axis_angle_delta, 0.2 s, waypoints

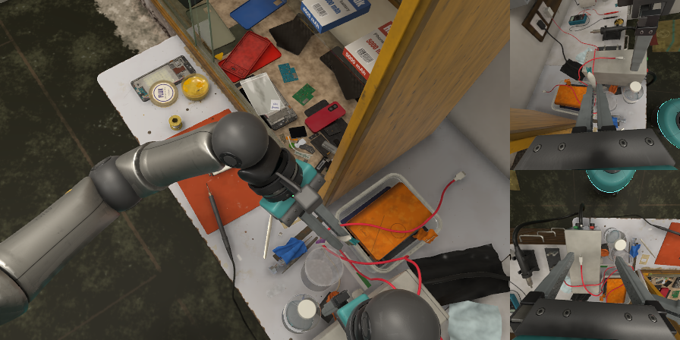R 445 -72 223, 0 0 -100, 0 100 0, 80. L 508 52 255, 37 -62 -69, -92 -32 -20, 5. Camera 304 -22 878, 23 34 -91, 86 -51 2

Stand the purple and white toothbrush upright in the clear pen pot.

right position: 0.0 0.0 0.0
left position: 0.7 -4.6 0.2; rotation: -0.65 0.25 0.72 4.8; gripper: 0.0
